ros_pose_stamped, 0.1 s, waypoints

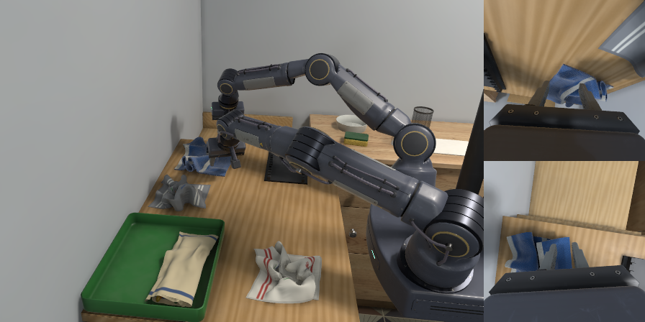R 646 -481 74, 9 -36 -93, -97 -25 0, 30. L 627 -271 53, 21 -54 -81, 93 36 1, 58. Base. Camera 418 987 706, 10 -88 -46, -99 -13 2
right_pose: {position: {x: 0.6464, y: -0.4811, z: 0.0740}, orientation: {x: 0.776, y: -0.602, z: 0.150, w: 0.114}}
right_gripper: {position: 0.0299}
left_pose: {position: {x: 0.6269, y: -0.2714, z: 0.0532}, orientation: {x: 0.539, y: 0.784, z: -0.171, w: 0.254}}
left_gripper: {position: 0.0583}
base: {forward: 0.0000, left: 0.0000, turn_left: 0.000}

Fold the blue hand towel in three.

right_pose: {position: {x: 0.6462, y: -0.4809, z: 0.0742}, orientation: {x: 0.776, y: -0.602, z: 0.150, w: 0.114}}
left_pose: {position: {x: 0.6267, y: -0.2701, z: 0.0539}, orientation: {x: 0.537, y: 0.785, z: -0.174, w: 0.254}}
left_gripper: {position: 0.0523}
base: {forward: 0.0000, left: -0.0002, turn_left: 0.000}
